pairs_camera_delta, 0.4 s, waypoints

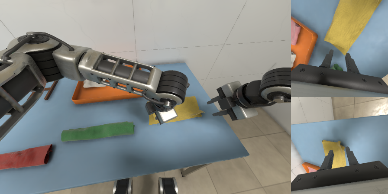R 269 43 441, -13 33 94, 28 92 -28, 39. L 38 56 434, -8 36 93, 40 87 -30, 39. Base. Head 0 49. Camera 442, 0 -66 -75

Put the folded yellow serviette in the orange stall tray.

R: position x=+16 y=-7 z=-11 rotation rx=-1.5 ry=-9.2 rz=-6.7 grip=+3 | L: position x=+15 y=-14 z=+1 rotation rx=-3.8 ry=-5.6 rz=-14.2 grip=+3 | base forward=+0 left=+0 turn_left=+0.0 | head pan=-0.1 tilt=+0.0
